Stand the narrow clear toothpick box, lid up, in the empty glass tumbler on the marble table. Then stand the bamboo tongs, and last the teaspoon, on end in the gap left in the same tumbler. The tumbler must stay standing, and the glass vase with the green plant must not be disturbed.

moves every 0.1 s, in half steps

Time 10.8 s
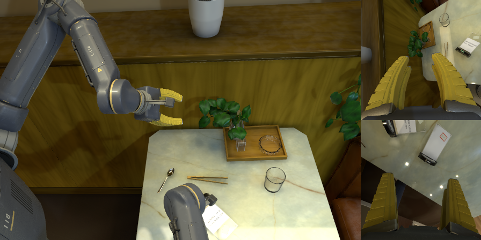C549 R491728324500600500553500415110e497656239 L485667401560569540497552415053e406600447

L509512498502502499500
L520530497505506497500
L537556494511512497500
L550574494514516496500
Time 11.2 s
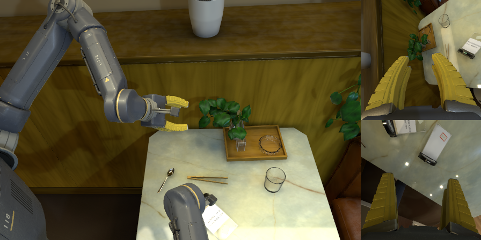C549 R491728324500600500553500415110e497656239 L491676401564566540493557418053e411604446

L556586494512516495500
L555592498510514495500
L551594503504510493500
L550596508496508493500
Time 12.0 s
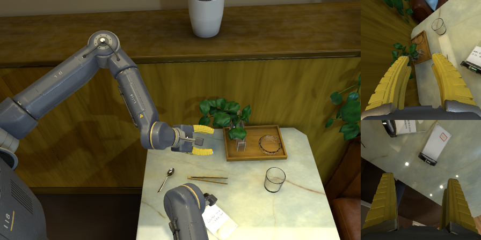C549 R491728324500600500553500415110e497656239 L512716405573560531491554417053e426642452

L539596530478498491500
L536596532476498491500
L536596534476498489500e484590520
L535596536474496488500e482588518
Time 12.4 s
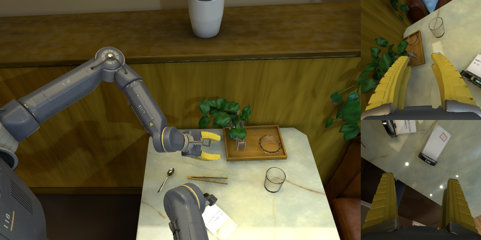C549 R491728324500600500553500415110e497656239 L521737412577560523496540408053e424661456

L534594539475496486500e478590517
L531592549474494482500e473594515
L529586557475492478500
L525580564476492476500
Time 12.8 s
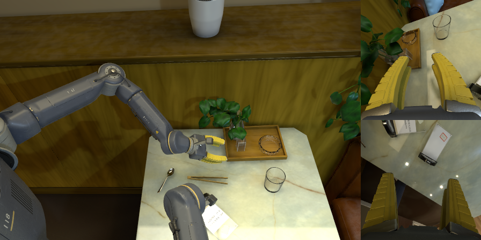C549 R491728324500600500553500415110e497656239 L527756422583553516505523403053e420680458

L517566570478492470500
L508552578481490467500e441600510
L503542580483488466500e443594502
L506534579486488464500e450590493
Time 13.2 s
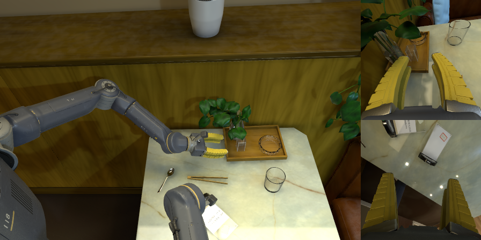C549 R491728324500600500553500415110e497656239 L530767438592535517515507401053e409701460

L521528569490490472500
L539520558494492479500
L545510536495496488500
L538506520497498495500
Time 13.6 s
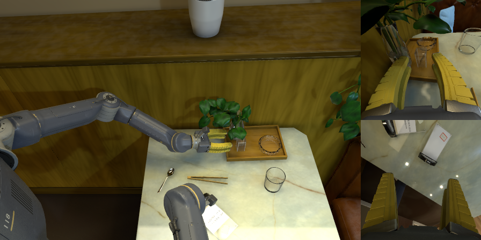C549 R491728324500600500553500415110e497656239 L537771448595525519520500402053e408713454

L523500507
hold
L501500502
hold
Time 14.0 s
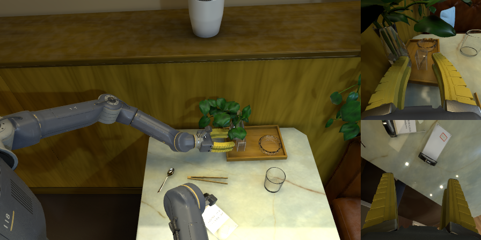C549 R491728324500600500553500415110e497656239 L539771448595524520520500402053e410714452

hold
hold
L510502503499500502497
L519504506499502504500
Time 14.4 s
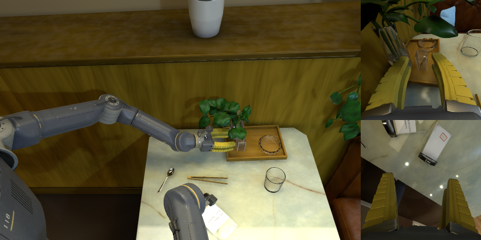C549 R491728324500600500553500415110e497656239 L541771449595525519520500402053e410714451

L527504506498502506500e527486485
L531502507e531488480
L534498506
L529502507
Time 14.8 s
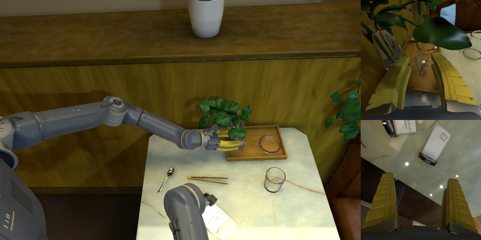C549 R491728324500600500553500415110e497656239 L547772450594527518519499402051e416712447

L527500506
L524500505
L514500502
hold
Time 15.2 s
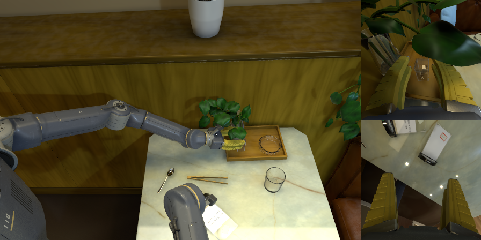C549 R491728324500600500553500415110e497656239 L551772451594527518519500402051e420713442

hold
hold
L502500501502500501496
L504500501502500501483
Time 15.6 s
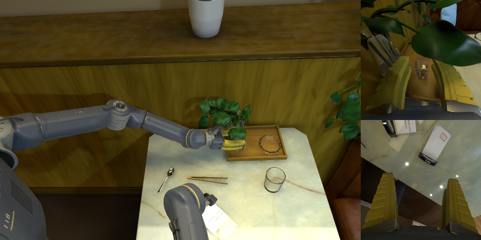C549 R491728324500600500553500415110e497656239 L552772451594527519519500402051e420713442

hold
hold
hold
hold
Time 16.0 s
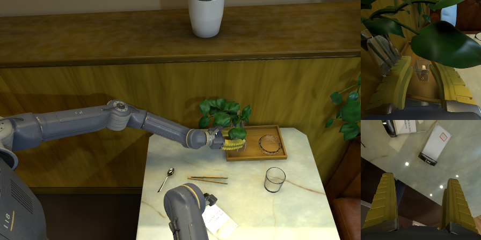C549 R491728324500600500553500415110e497656239 L552772451594527519519500402040e421713442

hold
hold
hold
L490494497501496498500
